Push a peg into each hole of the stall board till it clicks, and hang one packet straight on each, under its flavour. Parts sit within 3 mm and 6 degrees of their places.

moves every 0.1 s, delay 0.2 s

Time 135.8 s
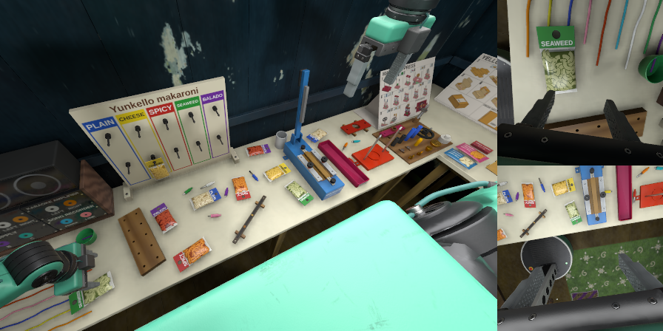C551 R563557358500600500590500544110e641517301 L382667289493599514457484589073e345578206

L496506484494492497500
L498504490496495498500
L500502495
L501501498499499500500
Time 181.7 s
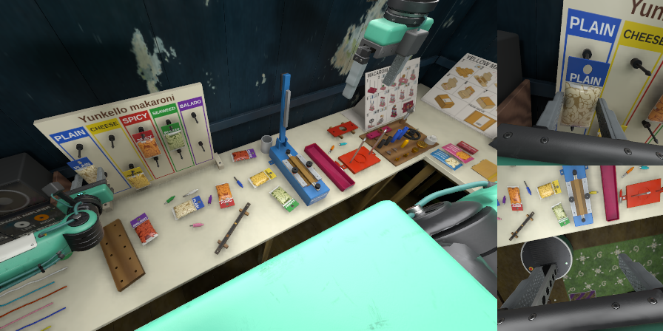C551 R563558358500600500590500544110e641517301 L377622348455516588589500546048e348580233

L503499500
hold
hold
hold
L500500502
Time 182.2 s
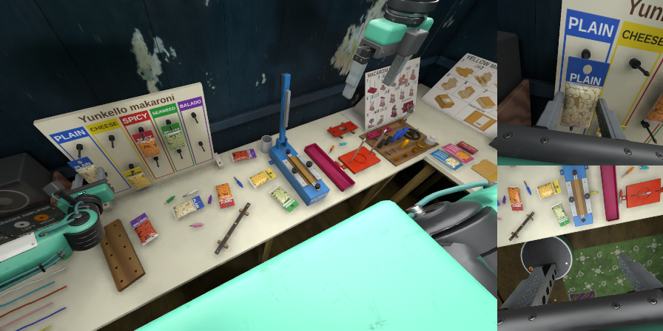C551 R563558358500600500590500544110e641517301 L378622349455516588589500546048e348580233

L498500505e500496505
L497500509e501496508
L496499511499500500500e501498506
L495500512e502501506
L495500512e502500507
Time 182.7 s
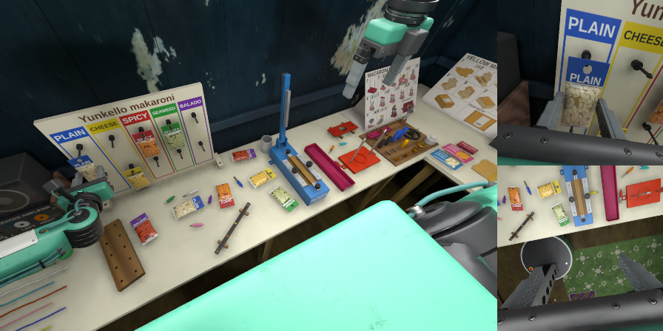C551 R563558358500600500590500544110e641517301 L376622351455516588589500546048e348579235

L496501511
L497501509
L498502507
L499501505
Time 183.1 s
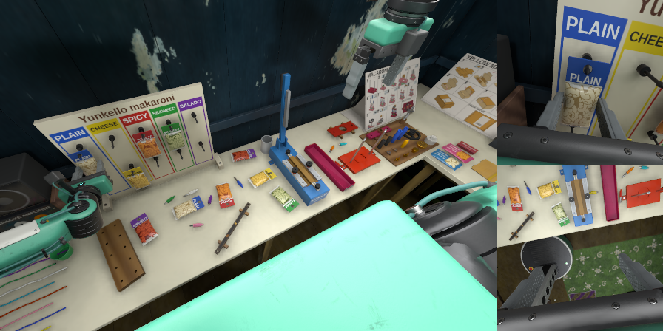C551 R563558358500600500590500544110e641517301 L374622356455517588589500546048e349579238

L500501502
hold
L502500500
hold
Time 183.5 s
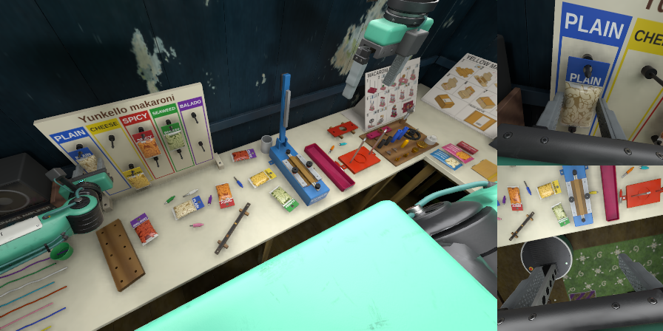C551 R563558358500600500590500544110e641517301 L372623358455517588589500546048e349579239

L502500500500500500524
L502500499
hold
hold
hold
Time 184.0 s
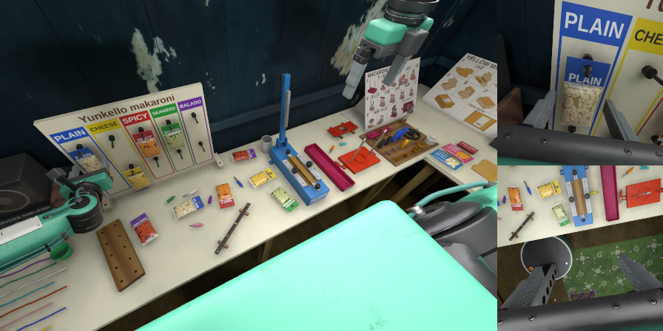C551 R563558358500600500590500544110e641517301 L372623358455517588589500546072e349579239

L503500496
L506500492
L510500484
L514501478501500498500
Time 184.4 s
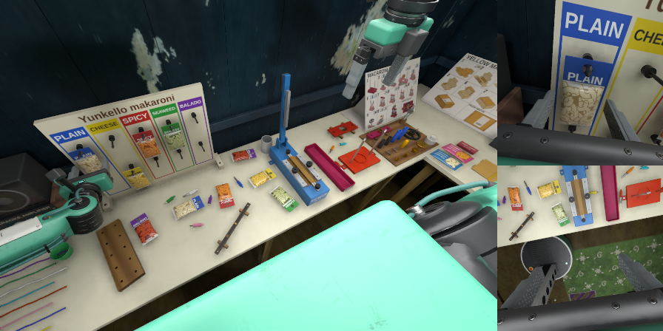C551 R563558358500600500590500544110e641517301 L373623357455518588589500546072e349579239

L519503477501499495500
L522506480501498491500
L523508488501497487500
L522510496501497483500e504508506
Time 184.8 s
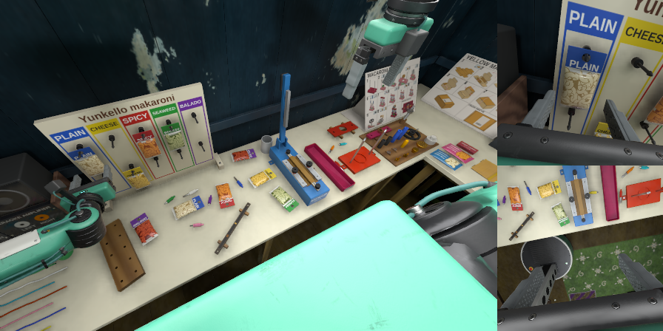C551 R563558358500600500590500544110e641517301 L379624349455519587588495547072e349581235

L522510500501496482500e505508510
L522511501501495481500
L522511501501495481500
L522509501501494482500
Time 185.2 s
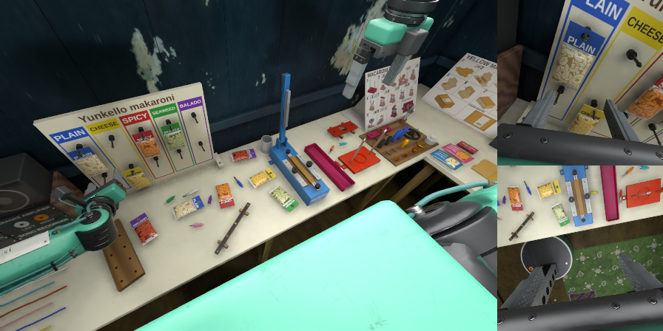C551 R563558358500600500590500544110e641517301 L387628347456529585582473551072e350584237

L522509501500494482500
L522510502500493482500
L521510503501493482500
L521509502501493483500
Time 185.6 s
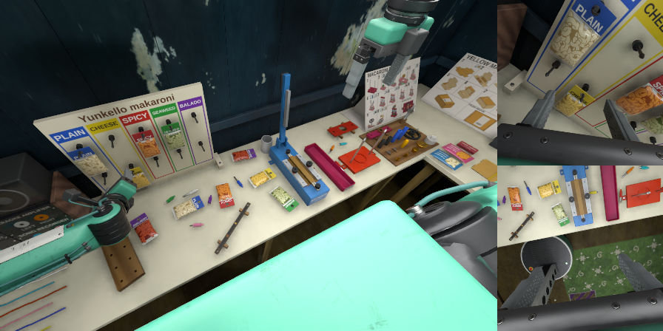C551 R563558358500600500590500544110e640517301 L396632348458540582567452557072e353590241

L521509502501492483500
L522509502500491483500e510511510
L522509503500491483500
L522508503501491483500
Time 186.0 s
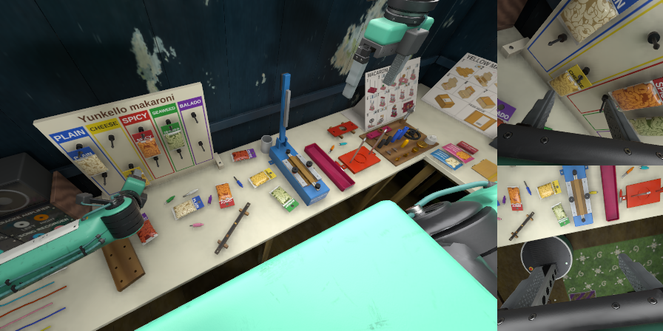C551 R563558358500600500590500544110e640517301 L404636349461549578545437563072e358596245

L521509503500491483500
L521508503500490484500
L522508503500489484500
L522509503500489484500
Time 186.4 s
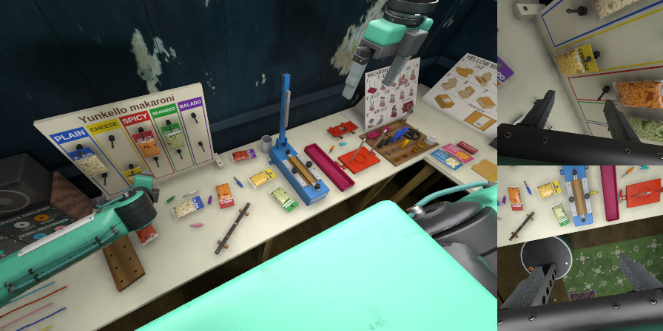C551 R563559358500600500590500544110e640517301 L412640351464558573519428567072e363602250

L521508504500489485500
L521508503499489485500
L522509503499488485500
L522509504499488485500
